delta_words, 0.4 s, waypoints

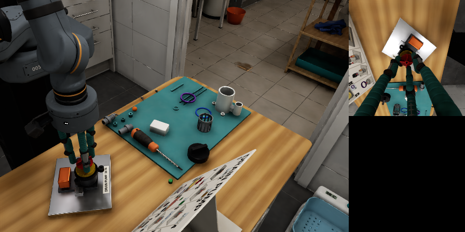R -179 571 472, 0 100 0, -100 0 3, 38. Base. Camera 672, 5 65 75, 100 -8 0

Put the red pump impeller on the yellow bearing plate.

R down 10 near 1 tipaway 0 close 4 B500500500
